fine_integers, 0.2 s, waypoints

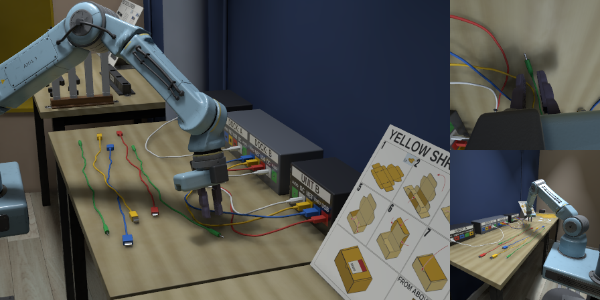R 540 -432 54, 6 -26 -96, -97 -23 0, 19. Base. Camera 125 -1620 608, 32 89 -32, 94 -34 0
53958,-43162,5359,23226,-18339,3133,1855,0,0,0

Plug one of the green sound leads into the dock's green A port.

54090,-43335,3307,24200,-17204,3262,1854,6,12,-2
